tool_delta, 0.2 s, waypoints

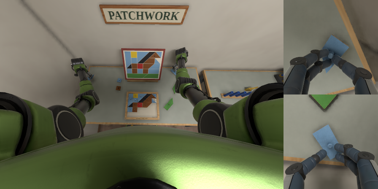R 358 821 597, -12 99 -3, -95 -12 -29, 15, tips 0 -17 146, 12 16 147, -12 16 146. L -518 814 506, 9 99 -6, -81 11 57, 1, tips 0 10 145, 12 -12 147, -12 -5 146. Base. Head -2 69. Camera 1674, 0 93 36, 100 0 0

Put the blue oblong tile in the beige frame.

R500500500500500500500t500500500i500500500m500499500 L497476488498497491499t500496499i500506498m500500500 B500500500
